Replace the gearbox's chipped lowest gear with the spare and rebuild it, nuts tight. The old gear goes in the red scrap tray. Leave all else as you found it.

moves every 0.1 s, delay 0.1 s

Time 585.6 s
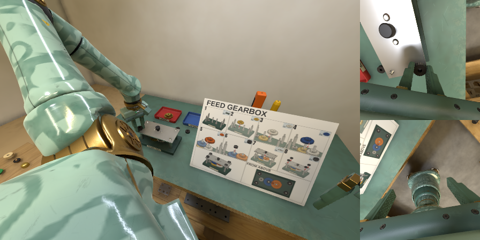C538 R572568258500600499546499411110e594508190 L451604368499600500417500444025e424494329 E562539

L501503499499561500500
L501503499499561500500
L501503499499560500500
L501503499499560500500e485520496
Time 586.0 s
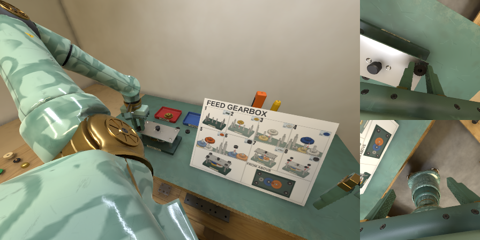C538 R572568258500600499546499411110e594508190 L451604368500600501405500530025e415501326 E562539

L501503499499560500500
L501503499499560500500
L501503499500560500500e489518497
L501504499500561500500
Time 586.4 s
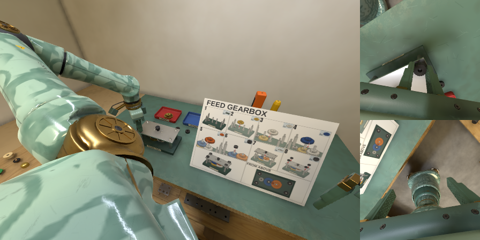C538 R572568258500600499546499411110e594508190 L450604368500600500464500593025e410508324 E562539

L502504499499561500500e491518498
L502504499499560500500e492518498
L502504499500560500500e493517497
L501504499500560500500e493517497
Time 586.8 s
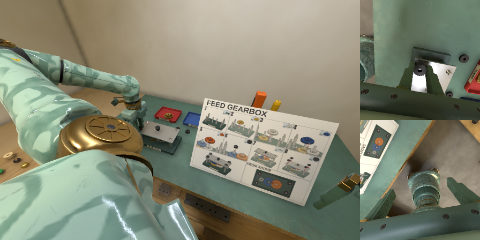C538 R572568258500600499546499411110e594508190 L450604368500600500550500586025e405515322 E562539

L501504499499560500500e494517498
L502504499499560500500e494517498
L502504499499561500500e495517499
L502504499499561500500e495516498
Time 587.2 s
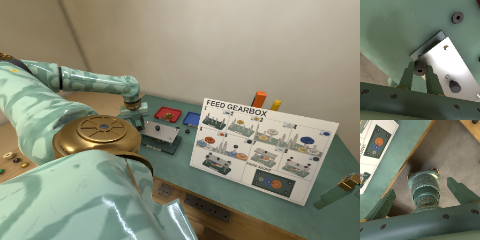C538 R572568258500600499546499411110e594508190 L450604368500600500599500515025e403522321 E562539

L501504498499557500500e496515498
L501504498499539500500
L501504498499520500510
hold
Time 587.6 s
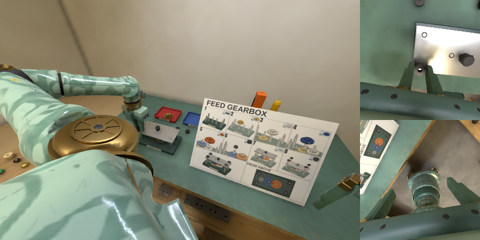C538 R572568258500600499546499411110e594508190 L451605368500600500585500447033e401527320 E562539

L501503500500502500500
hold
hold
hold
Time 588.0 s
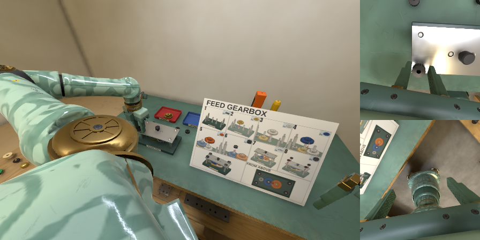C538 R572568258500600499546499411110e594508190 L451606368500600500584500445035e401528320 E562539

hold
L499499499500475500500
L499499499500450500500e503489502
L500499500500442500500
L500499500500441500500e505486503
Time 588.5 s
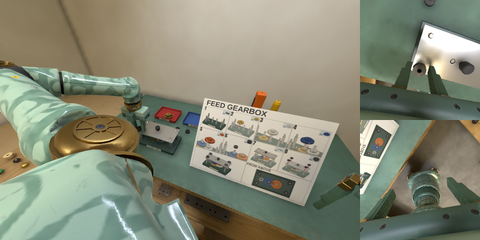C538 R572568258500600499546499411110e594508190 L451605367500600500599500490035e402524321 E562539

L500499500501440500500
L500500499501440500500e505486502
L499500499500441499500
L499499500500441499500
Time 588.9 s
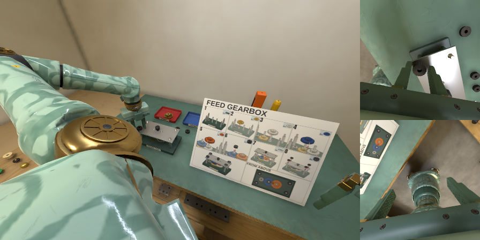C538 R572567258500600499546499411110e594508190 L451605367500600500577500563035e404518322 E562539

L500499500500440500500e507486504
L500499499500440500500
L500499500500441500500
L500499500500441500500e509486504
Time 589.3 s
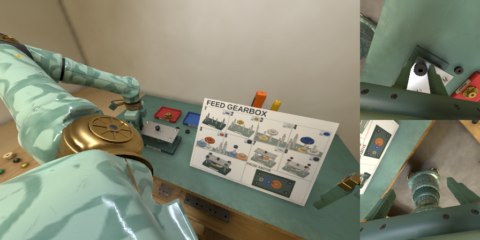C538 R572568258500600499546499411110e594508190 L451605367500600500498500600035e407512323 E562539

L500500500500441500500
L499500499501440500500
L499499500501440500500e512485504
L500499500500441499500
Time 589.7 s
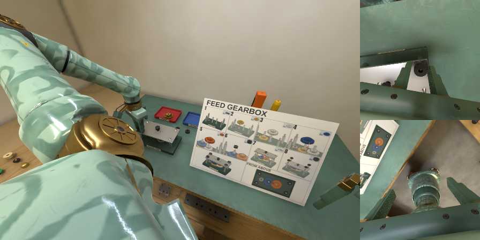C538 R572568258500600499546499411110e594508190 L451605367500600500421500561035e412505325 E562539

L500499500500441499500
L500499499500440500500
L500499499500440500500e517485505
L500499500501444500500
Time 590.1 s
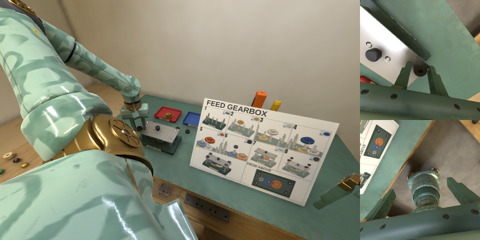C538 R572568258500600499546499411110e594508190 L451605367500600500403500476035e419498328 E562539

L499499500501459500500
L500499499500476499465
L500500499500490499500
hold
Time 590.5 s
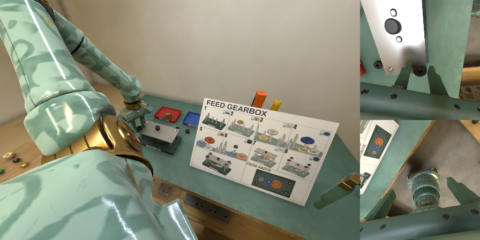C538 R572567258500600499546499411110e594508190 L451605367500600500436500423026e425493329 E562539

hold
L500500500500504500500
L500500500500525500500
L500500500500548500500
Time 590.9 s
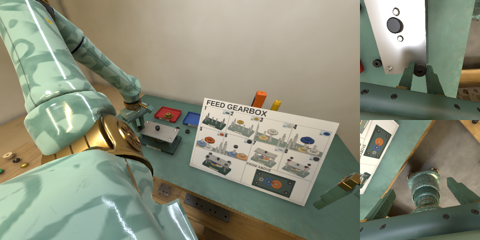C538 R572567258500600499546499411110e594508190 L451605367500600500436500423025e425493329 E562539

L500500500500558500500
L500500500500559500500e479518494
L500500500500560500500
L501500501500560500500
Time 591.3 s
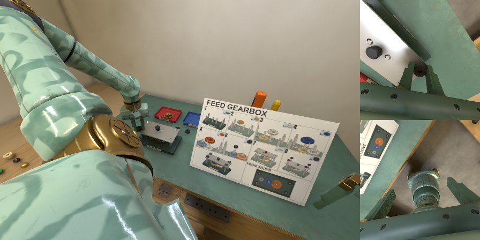C538 R572568258500600499546499411110e594508190 L451605367500600500400500502025e415501326 E562539

L501500501500560500500e486518496
L501500500500560500500
L502500500500560500500e488517496
L502501500500560500500
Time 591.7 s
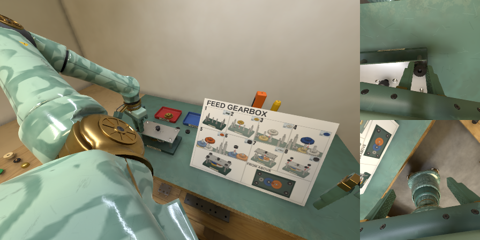C538 R572568258500600499546499411110e594508190 L450605367500600500431500573025e411507325 E562539

L502501500500560500500e491517497
L502501499500560500500
L503501499500560500500e491517496
L503501499500560500500
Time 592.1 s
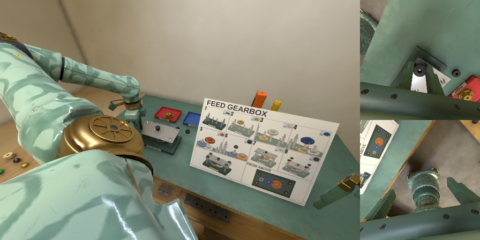C538 R572568258500600499546499411110e594508190 L450605368500600500525500597025e405515322 E562539

L503501498499560500500e493516497
L503501498499561500500
L502501498499561500500e494516497
L502501497499560500500
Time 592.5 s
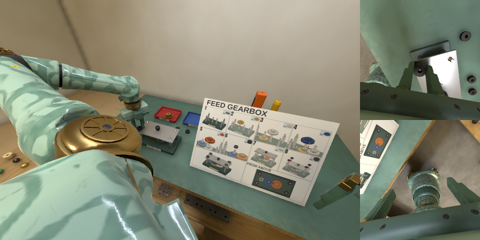C538 R572567258500600499546499411110e594508190 L450605368500600501586500551025e403520321 E562539

L502501497499560500500e495516498
L502501497499557500500
L501501497499542500500
L501501497499524500510e499508500
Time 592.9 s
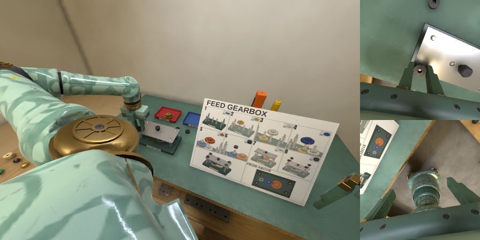C538 R572568258500600499546499411110e594508190 L451605368500600501591500459025e401527320 E562539

L501501497499511501500
hold
hold
hold
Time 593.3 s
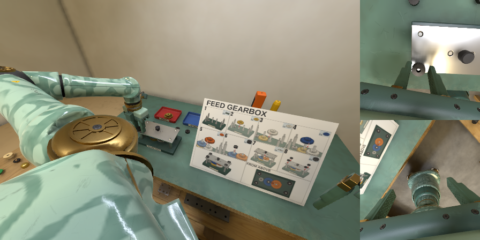C538 R572568258500600499546499411110e594508190 L451605367500600500584500445035e401528320 E562539

hold
L499499500500475499500
L499499500501450499500e503488501
L500499500501441500500
L500500500500441500500e505487504
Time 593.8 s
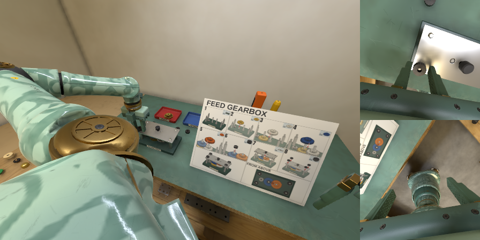C538 R572568258500600499546499411110e594508190 L451605367500600500598500479035e401525320 E562539

L500500500500441500500
L500499500500440500500e506486503
L500499499500440500500
L500499500501440499500e506485502
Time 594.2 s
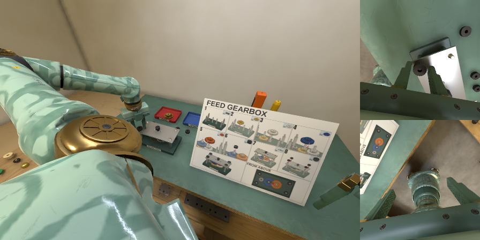C538 R572568258500600499546499411110e594508190 L451605367500600500577500563035e404519322 E562539

L500500500501441499500
L500500499500441500500e507487504
L500500499500441500500
L500499500500440500500
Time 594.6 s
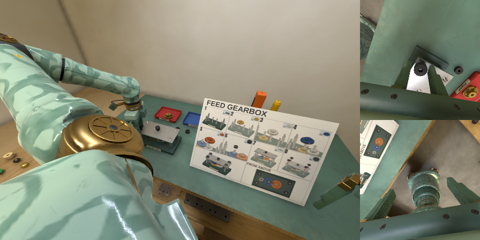C538 R572568258500600499546499411110e594508190 L451605367500600500499500600035e407513323 E562539

L499499500500440499500e510485504
L499499500500441499500
L500499500500441500500e511486504
L500500500500441500500
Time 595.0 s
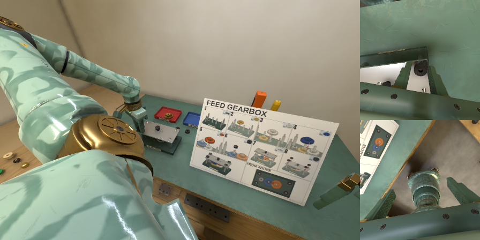C538 R572568258500600499546499411110e594508190 L451605368500600500415500552035e413504326 E562539

L500500499501440500500
L499499499501440500500
L500499500500441499500e516486505
L500499500500444499500
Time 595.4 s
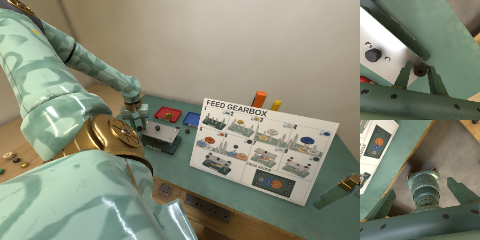C538 R572568258500600499546499411110e594508190 L451605367500600500406500465035e420497328 E562539

L500499500500459500500
L500500499500476500465
L500500500500490500500
L499500500500497500500
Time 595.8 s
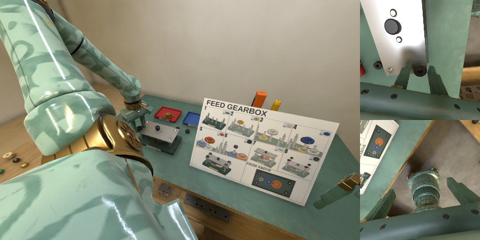C538 R572567258500600499546499411110e594508190 L451605367500600500436500424027e425494329 E562539

hold
L500500500500505500500
L500500500500526500500
L500500500500547500500e479515493
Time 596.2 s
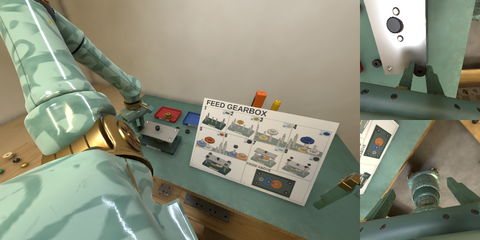C538 R572567258500600499546499411110e594508190 L451605367500600500432499427025e423495329 E562539

L500500500500558500500
L500500500500560500500
L500500500500560500500
L501500500500561500500e483518495
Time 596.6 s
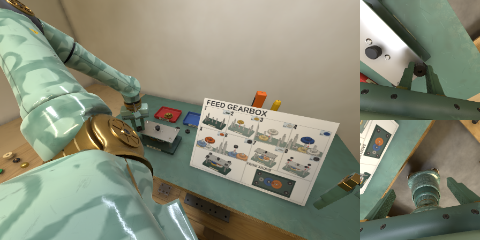C538 R572567258500600499546499411110e594508190 L451605367500600500400500491025e417500327 E562539

L501500500500561500500
L501500500499560500500
L502500500499561500500e489517496
L502500500500561500500
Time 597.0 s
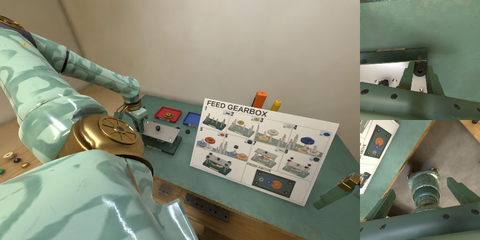C538 R572568258500600499546499411110e594508190 L451605367500600500431500572025e411507325 E562539

L502500500500560500500e490517496
L502500499500560500500
L503500499500561500500e491517496
L503500499500561500500
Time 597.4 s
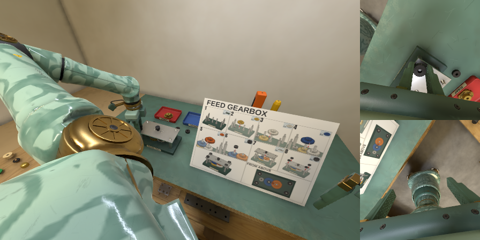C538 R572567258500600499546499411110e594508190 L450605368499600500513500599025e406513323 E562539

L503500498499561499500e493516497
L502501498499561500500
L502501498499560500500e494516497
L502501498499560500500
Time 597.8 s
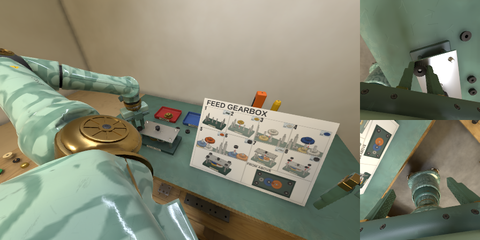C538 R572568258500600499546499411110e594508190 L450605368500600501591500541025e403522321 E562539

L502501497499561500500e495515497
L502501497499558500500e495516497
L501501497499542500500
L501501497499525500510
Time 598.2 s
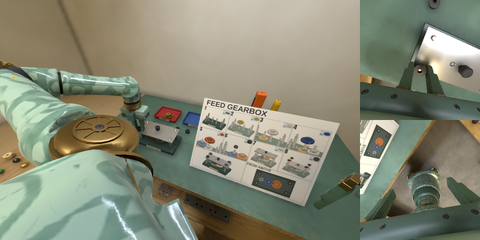C538 R572567258500600499546499411110e594508190 L451605368500600501594500466025e401526320 E562539

L501501498499512501500
hold
hold
hold
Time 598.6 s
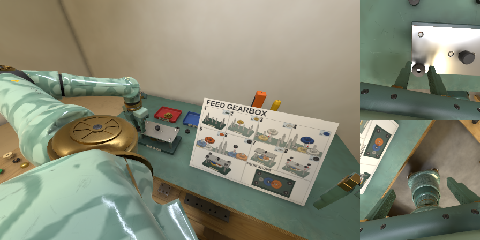C538 R572568258500600499546499411110e594508190 L451605367500600500584500445035e401528320 E562539

hold
L500499499500476500500e500496500
L500499499500452499500
L500499500501443499500e503486501
L499499500501442500500
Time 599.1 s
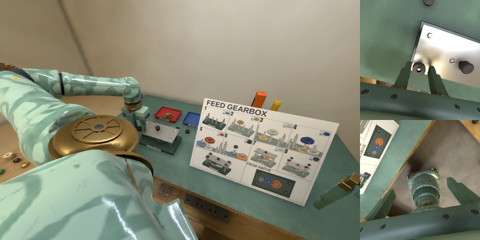C538 R572568258500600499546499411110e594508190 L451605367500600500599500488035e402524321 E562539

L499500500500443500500e505487503
L500500500500443500500
L500500500500442500500e506487504
L500499499500442500500
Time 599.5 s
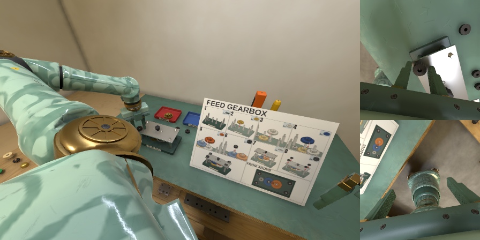C538 R572568258500600499546499411110e594508190 L451605367500600500580500560035e404519322 E562539

L500499499500443499500e506487503
L500499500500443499500
L499500500500442500500e508487504
L500500500500442500500
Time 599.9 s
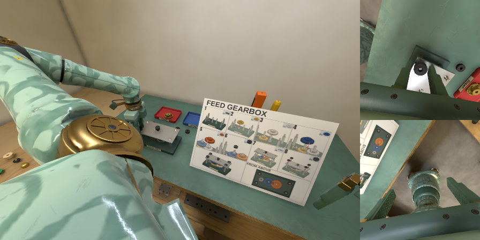C538 R572568258500600499546499411110e594508190 L451605367500600500506500600035e407513323 E562539

L500499500501443500500e509486503
L500499499500443500500
L500499499500442500500
L500499500500442500500e511486504
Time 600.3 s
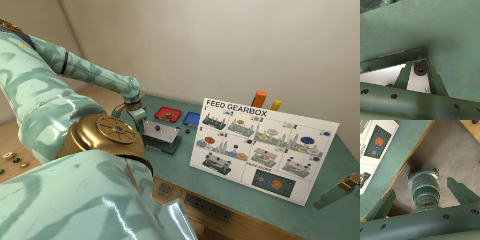C538 R572568258500600499546499411110e594508190 L451605367500600500428500569035e411507325 E562539

L499500500501443499500
L499500500501443499500
L500499499500443500500
L500499499500443500500e516486506
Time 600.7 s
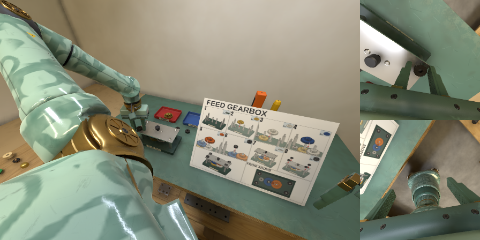C538 R572567258500600499546499411110e594508190 L451605367500600500401500489035e417500327 E562539

L500499500500443500500
L500499500500446499500
L500500500501463499500
L500500500501481500465
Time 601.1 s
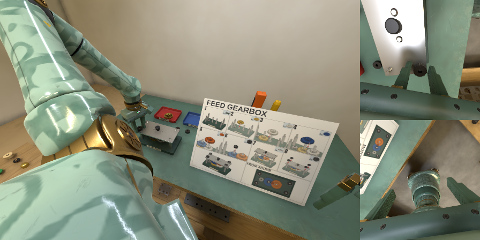C538 R572568258500600499546499411110e594508190 L451605367500600500442500418035e425494330 E562539

L499500499500493500500
hold
hold
L500499500500504500500
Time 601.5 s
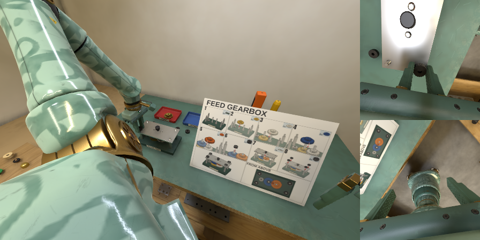C538 R572568258500600499546499411110e594508190 L451605367500600500457500410026e427493330 E562539

L500499500500525500500
L500499500500547500500
L500500500500557500500e477517493
L500500500500559500500
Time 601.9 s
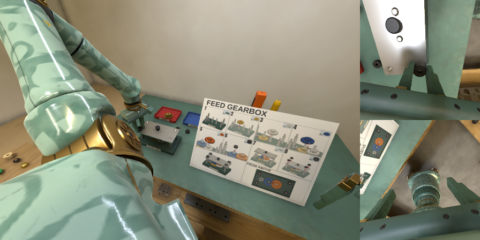C538 R572568258500600499546499411110e594508190 L451605367500600500428500430026e423495329 E562539

L500500500500559500500
L500500500500559501500e483517494
L501500500500559501500
L501500500500559501500
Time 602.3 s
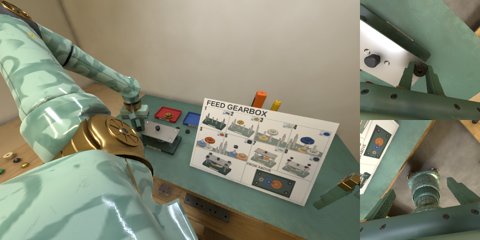C538 R572568258500600499546499411110e594508190 L451605367500600500401500510026e415502326 E562539

L501500500500559501500e488517496
L502500500500559501500
L502500500500560500500
L502500500500560500500e490515496
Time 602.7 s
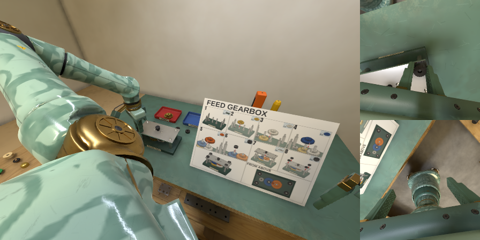C538 R572568258500600499546499411110e594508190 L450605367500600500444500583026e409509324 E562539

L502500500500559500500
L502500499499559500500e492517497
L503500499499559500500
L503500498499559500500e493516497
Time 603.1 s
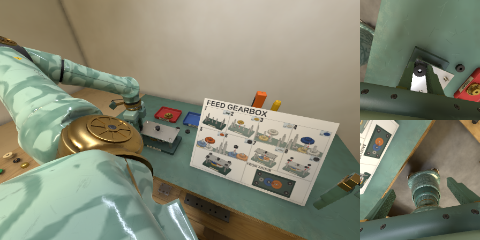C538 R572568258500600499546499411110e594508190 L450605368500600500539500592026e405517322 E562539

L503500498499560500500
L502500498499560500500e494515497
L502500498499559500500
L502500498499559500500e495516498
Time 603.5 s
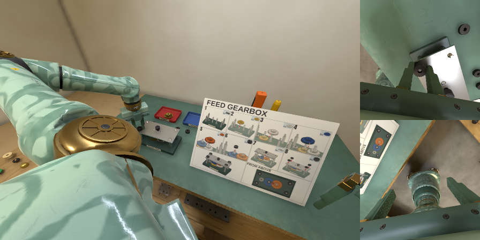C538 R572567258500600499546499411110e594508190 L450605368500600501592500538026e403521321 E562539

L502500498499560500500
L501500499500556500500e496515497
L502500500500536500500
L502500500
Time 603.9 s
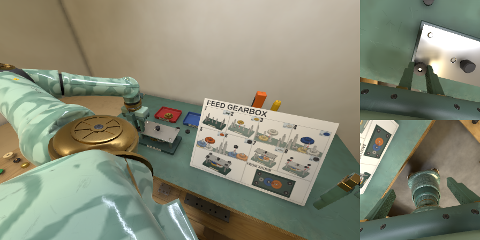C538 R572568258500600499546499411110e594508190 L450605367500600500590500457026e401528320 E562539

hold
hold
L502500499500502500513
hold
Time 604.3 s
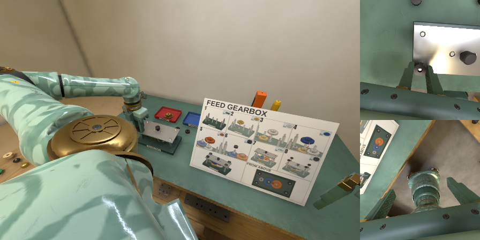C538 R572568258500600499546499411110e594508190 L450605368500600500584500446028e401528320 E562539

hold
hold
L499494500
L499484500
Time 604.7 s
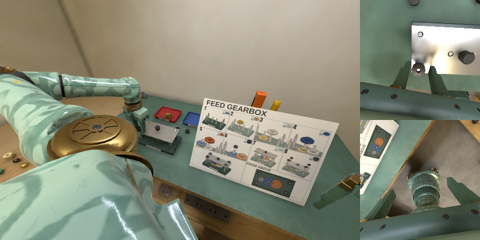C538 R572568258500600499546499411110e594508190 L451605367500600500584500445038e401528320 E562539

L506479501500493500500
L519481505500481500500
L532488509500472500500e516493524
L541498512500466500500
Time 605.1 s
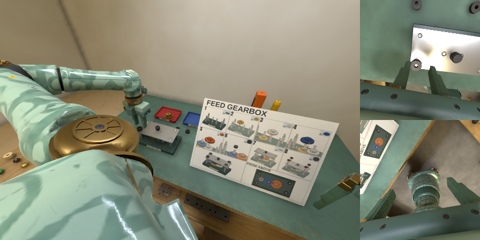C538 R572568258500600499546499411110e594508190 L454598369500600500590500457038e402524322 E562539

L546505513501463499500
L547508512501463499500
L546510512500463500500
L546512512500462500500
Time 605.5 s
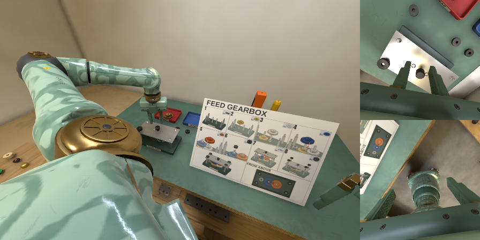C538 R572568258500600499546499411110e594508190 L476600374500600500599500515038e418526340 E562539

L545514513501462499500
L544515512501463499500
L543518512501463500500
L542521512501462500500
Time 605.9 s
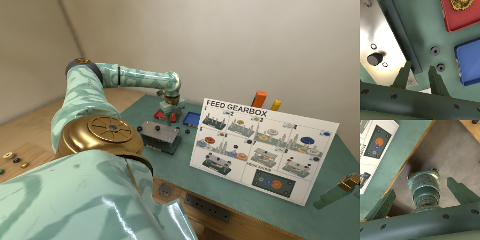C538 R572568258500600499546499411110e594508190 L493605378500600499580501560038e430533349 E562539

L536523510501465500500
L526524507501470499500
L515519504501480499500
L505509502501491500500
